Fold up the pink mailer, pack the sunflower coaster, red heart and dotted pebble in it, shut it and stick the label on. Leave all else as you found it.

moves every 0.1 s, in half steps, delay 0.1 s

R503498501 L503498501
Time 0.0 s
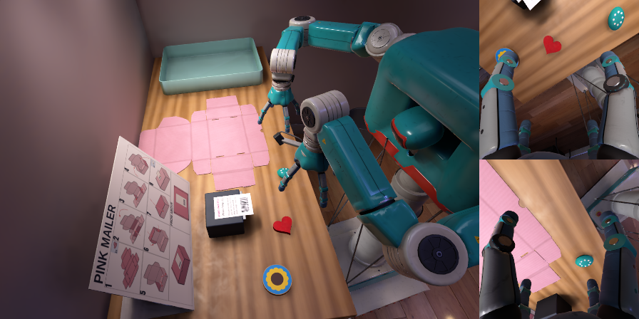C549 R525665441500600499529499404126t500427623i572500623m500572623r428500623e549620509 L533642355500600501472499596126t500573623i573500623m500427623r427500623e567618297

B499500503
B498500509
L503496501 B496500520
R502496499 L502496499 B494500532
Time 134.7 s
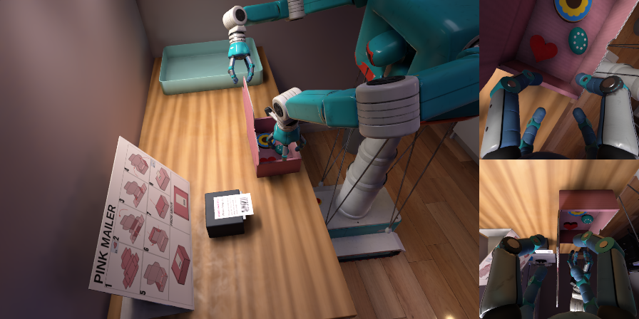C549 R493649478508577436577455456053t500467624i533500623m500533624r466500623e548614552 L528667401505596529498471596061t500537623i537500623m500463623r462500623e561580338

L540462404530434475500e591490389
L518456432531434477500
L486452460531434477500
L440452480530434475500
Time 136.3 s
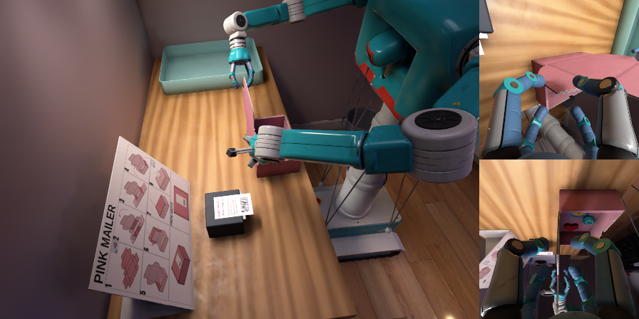C549 R493655472508577436577455456040t500474624i528500623m500527624r471500623e548617548 L504654392492576564423455544050t500532623i532500623m500468623r468500623e569586327

R504522482t500506500i495500500m500494500r505500500 L497522520i495500500m500505500r505500500
Rt500506500i495500500m500494500r505500500 L502506508t500495500i495500500m500505500r505500500
R502496499t500506500i495500500m500494500r505500500 Lt500496500i495500500m500505500r505500500
Rt500506500i495500500m500494500r505500500 Lt500496500i495500500m500505500r505500500
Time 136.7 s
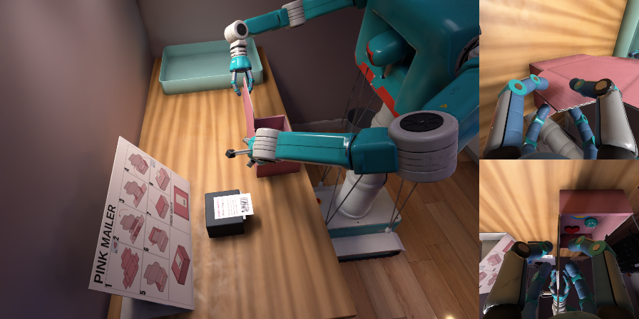C549 R494658470508577436577455456025t500481624i523500623m500520624r477500623e548619546 L503657395491576564423454544039t500526623i527500623m500474623r473500623e568588329

Rt500506499i495500500m500494499r505500500 Lt500496500i495500500m500505500r505500500
Rt500506499i495500500m500494499r505500500 Lt500496500i495500500m500505500r505500500
Rt500506500i495500500m500494500r505500500 Lt500496500i495500500m500505500r505500500
Ri494500500m500495500r505500500 Lt500496500i495500500m500505500r505500500
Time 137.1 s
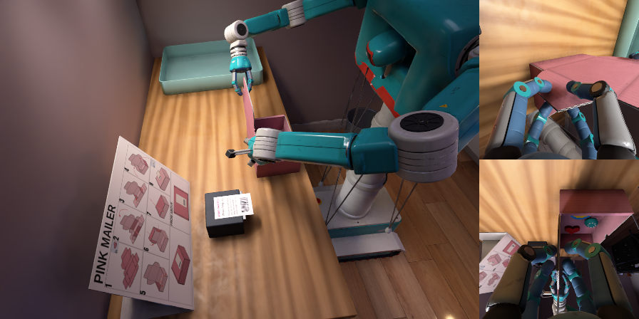C549 R494658470508577436577455456012t500488623i517500623m500514623r483500623e548619546 L503657395491576564423454544028t500521623i521500623m500479623r479500623e568588329

Rt500505500i494500500m500495500r505500500 Lt500496500i495500500m500505500r505500500
R503498501t500506500i494500500m500494500r505500500 Lt500496500i495500500m500505500r505500500
Rt500501500i494500500m500498500r506500500 Lt500495500i495500500m500505500r505500500
Rt500500499i494500500m500499499r506500500 Lt500496500i495500500m500505500r505500500
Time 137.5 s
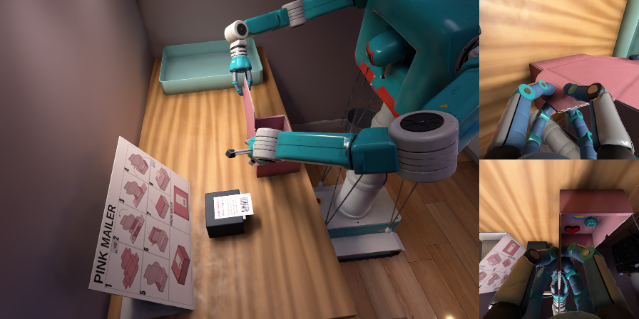C549 R494658470508577436577455456005t500492624i512500624m500511625r488500624e548619547 L503657395491576564423454544018t500516623i516500623m500485623r484500623e568588329

Ri499500499r506500500 Lt500495500i494500500m500506500r505500500
Rr506500500 Lt500495500i494500500m500506500r505500500
Rt500514492i480500487m500480488r518500488 Lt500495500i494500500m500506500r506500500
R504498500500504500500t500525482i464500471m500465472r532500471 L504498500500496500500t500495500i494500499m500506499r506500499
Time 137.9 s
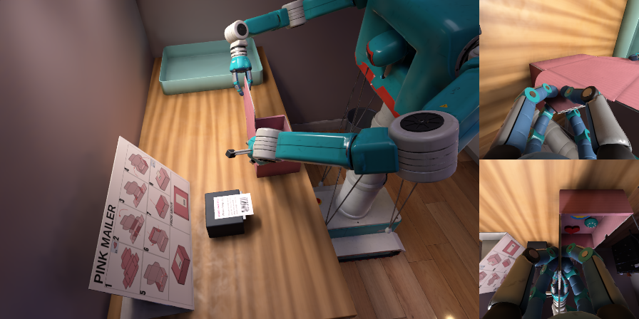C549 R494658470508577436577455456004t500492623i510500623m500510623r493500624e548619546 L503657395491576564423454544007t500511623i510500624m500490624r490500624e568588329

R513498500501526502500t500532472i458500455m500458456r539500454 L515498503498474501500t500501500i499500499m500501499r506500500e510468485
R523496501501548502500i460500458m500460458r538500457 L526498507498450501500t500488492i480500487m500519487r518500488
R530498500500554500500 L529498512500444500500t500476482i466500471m500534471r533500471
R526498498500552500500t500529474 L524498512500448500500t500469473i458500454m500540456r540500454
